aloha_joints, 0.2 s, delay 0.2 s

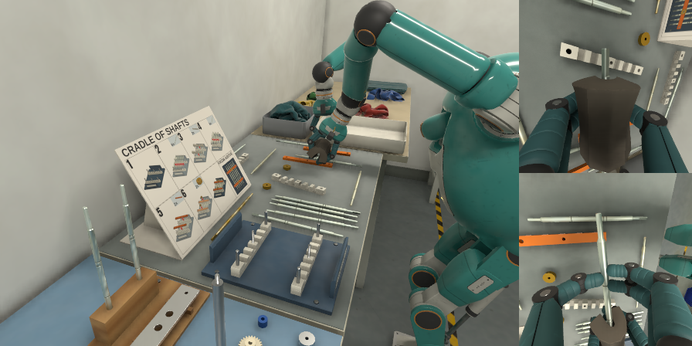R joints 126 48 -113 90 125 -67 -128, 488 -105 126, -17 3 -99, -99 0 17, 3, tips 0 -11 129, 12 9 130, -12 10 131. L joints 137 33 -124 110 -101 46 108, 496 24 101, 41 1 -91, 91 0 41, 12, tips 0 16 146, 12 -13 147, -12 -13 147. Torso joints 438. Base. Camera 288 1088 554, 33 -84 -43, -93 -37 1
[2.392, 0.579, -2.157, 1.922, -1.758, 0.807, 1.893, 0.09, 0.000, 0.016, 0.146, 0.012, -0.013, 0.147, -0.012, -0.013, 0.147, 2.195, 0.839, -1.979, 1.575, 2.177, -1.168, -2.231, 0.02, 0.000, -0.011, 0.129, 0.012, 0.009, 0.130, -0.012, 0.010, 0.131, 0.438, 0.000, 0.000, 0.000]

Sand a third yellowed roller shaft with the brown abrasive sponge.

[2.402, 0.474, -2.144, 1.932, -1.944, 0.887, 2.132, 0.00, 0.000, 0.012, 0.145, 0.012, -0.011, 0.146, -0.012, -0.011, 0.146, 2.131, 0.788, -1.937, 1.419, 2.279, -1.314, -2.337, 0.00, 0.000, 0.007, 0.117, 0.012, -0.005, 0.121, -0.012, -0.007, 0.118, 0.438, 0.000, 0.000, 0.000]
